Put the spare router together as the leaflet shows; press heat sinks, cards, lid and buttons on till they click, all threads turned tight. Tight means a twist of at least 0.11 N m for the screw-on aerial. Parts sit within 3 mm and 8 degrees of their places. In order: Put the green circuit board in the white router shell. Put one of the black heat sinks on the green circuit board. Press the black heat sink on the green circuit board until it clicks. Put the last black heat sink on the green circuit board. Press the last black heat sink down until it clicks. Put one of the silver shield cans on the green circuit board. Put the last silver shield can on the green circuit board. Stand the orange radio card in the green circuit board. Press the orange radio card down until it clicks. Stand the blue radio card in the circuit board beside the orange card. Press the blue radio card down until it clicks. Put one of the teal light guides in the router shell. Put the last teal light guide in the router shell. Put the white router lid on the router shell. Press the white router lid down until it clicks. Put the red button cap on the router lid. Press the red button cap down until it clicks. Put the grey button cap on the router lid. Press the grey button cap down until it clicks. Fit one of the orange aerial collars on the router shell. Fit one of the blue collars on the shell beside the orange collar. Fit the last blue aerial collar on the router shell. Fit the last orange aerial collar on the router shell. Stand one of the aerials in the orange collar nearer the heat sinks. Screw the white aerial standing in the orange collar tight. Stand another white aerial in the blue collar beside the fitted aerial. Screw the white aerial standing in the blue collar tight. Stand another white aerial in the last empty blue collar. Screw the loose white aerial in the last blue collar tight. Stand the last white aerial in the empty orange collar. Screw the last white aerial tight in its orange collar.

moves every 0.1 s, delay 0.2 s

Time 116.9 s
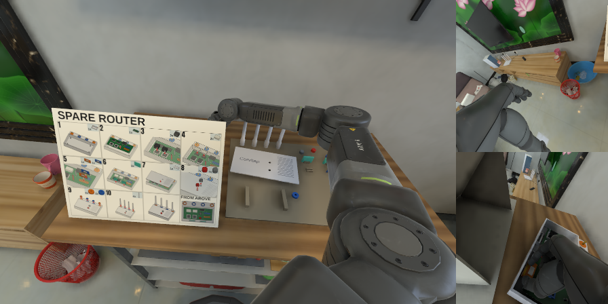C546 R477624367490596474406500535011t515527624i515563625m506543574r490540566l478539560e573565338 L380552209500600500576500435096t515512623i521394624m504394625r487393622l472396602e407546128 E461540

R498502500i499503500
hold
Ri499504501
Ri499504501
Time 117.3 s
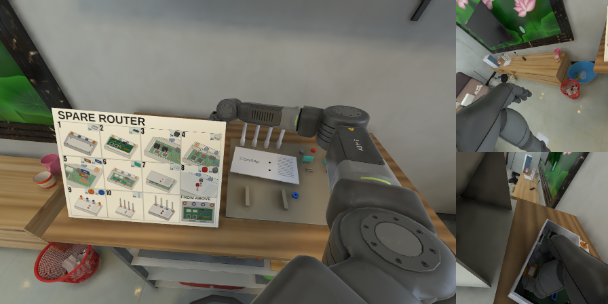C546 R476624367490596474406500535011t515527624i515563625m506543574r490540566l478539560e572565338 L380552209500600500576500435096t515512623i521394624m504394625r487393622l472396602e407546128 E461540

Ri499505501
hold
Ri499505501
hold
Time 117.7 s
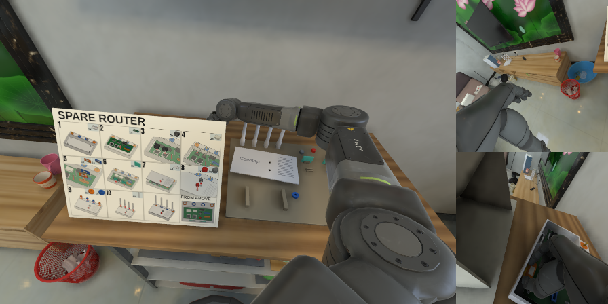C546 R476624367490596474406500535012t515528624i515565625m506544574r490540566l478539560e572565338 L380552209500600500576500435096t515512623i521394624m504394625r487393622l472396602e407546128 E461540

hold
hold
hold
R500502499
